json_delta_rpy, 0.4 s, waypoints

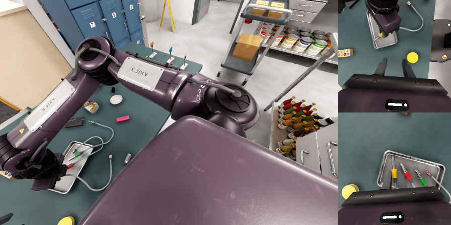R 511 112 54, 29 24 -93, 62 -78 0, 15. L 435 224 147, 16 -35 -92, -99 -1 -17, 42. Base. Camera 92 -59 610, 29 -49 -83, -86 -51 0

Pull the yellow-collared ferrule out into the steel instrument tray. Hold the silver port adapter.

{"right": {"position": {"x": -3.4, "y": -2.0, "z": -30.0}, "grip": 0.00}, "left": {"position": {"x": 0.3, "y": 1.0, "z": -0.2}}, "base": {"forward": -0.1, "left": 0.2, "turn_left": 0.0}}
